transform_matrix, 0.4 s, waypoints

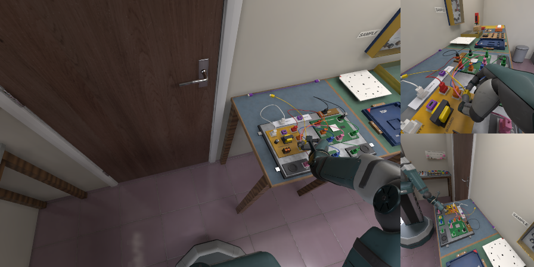R 465 527 40, -11 68 -72, 99 8 -7, 3, tips 17 34 106, 18 59 108, 6 44 65. Base. Head 77 58. Camera -45 240 743, 11 51 -85, 98 -22 0
matrix: -0.011 0.994 -0.107 0.465 0.725 0.082 0.684 0.527 0.688 -0.070 -0.722 0.040; gripper: 0.003; thumb: 0.017 0.034 0.106; index: 0.018 0.059 0.108; middle: 0.006 0.044 0.065
base: 0.000 0.000 0.000
head: 1.350 1.019

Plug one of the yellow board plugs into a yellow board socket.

matrix: 0.026 0.986 -0.167 0.466 0.793 0.081 0.604 0.520 0.609 -0.148 -0.780 0.040; gripper: 0.000; thumb: 0.018 0.036 0.105; index: 0.019 0.055 0.106
head: 1.348 1.019
